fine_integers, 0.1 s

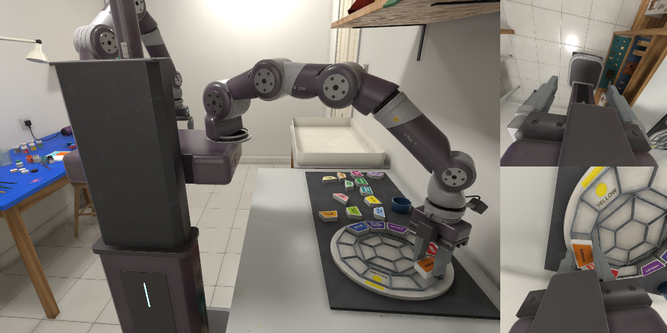R -179 -670 890, 0 1 -100, 87 50 1, 36. L 342 71 1023, 0 0 -100, 0 -100 0, 94. Base. Camera -718 -346 1342, 92 12 -38, 11 -99 -4
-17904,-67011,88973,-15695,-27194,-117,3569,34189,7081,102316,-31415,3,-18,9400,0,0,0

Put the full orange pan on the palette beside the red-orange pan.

-17909,-67016,88717,-15698,-27195,-119,2579,34196,7078,102315,-31416,2,4,9400,-3,0,-1
